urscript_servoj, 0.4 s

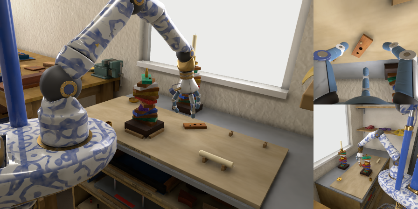R joints -12 38 -2 93 -6 41 -56, 593 79 95, 15 -6 -99, 33 94 -1, 91, tips 0 -54 147, 46 27 147, -46 27 147. Torso joints 576. Base. Camera -49 -721 499, 48 80 -36, 87 -49 5
servoj([-0.2090, 0.6656, -0.0295, 1.6220, -0.1063, 0.7228, -0.9763])
rq_move(91)
set_thumb([0.000, -0.054, 0.147])
set_index([0.046, 0.027, 0.147])
set_middle([-0.046, 0.027, 0.147])
set_torso([0.576])
set_base([0.000, 0.000, 0.0000])

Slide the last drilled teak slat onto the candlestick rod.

servoj([-0.2503, 0.7174, -0.0438, 1.5915, -0.1086, 0.6998, -0.9055])
rq_move(90)
set_thumb([0.000, -0.055, 0.147])
set_base([0.000, 0.000, -0.0003])
